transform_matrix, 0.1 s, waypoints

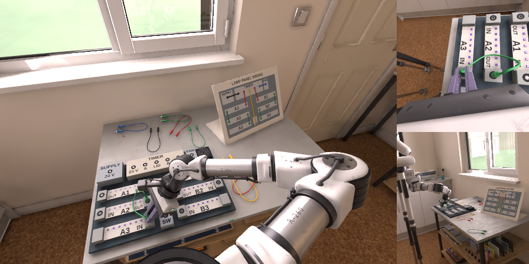R 519 68 61, -17 60 -78, 96 26 0, 11. Base. Camera 248 -23 669, 70 -20 -69, -28 -96 0
matrix: -0.207 0.964 -0.165 0.519 0.756 0.264 0.598 0.068 0.621 -0.001 -0.784 0.061; gripper: 0.011
base: 0.000 0.000 0.000

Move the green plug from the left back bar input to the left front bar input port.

matrix: -0.212 0.963 -0.168 0.520 0.761 0.270 0.590 0.067 0.613 -0.003 -0.790 0.048; gripper: 0.000
